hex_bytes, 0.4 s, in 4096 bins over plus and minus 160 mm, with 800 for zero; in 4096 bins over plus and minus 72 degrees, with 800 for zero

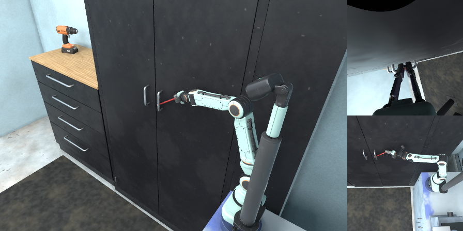R 27 616 1083, -26 51 82, 47 81 -35, 6. Camera 878, 1 55 83, 100 -2 0

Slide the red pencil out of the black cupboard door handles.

62F7FDB3B800800800FF7
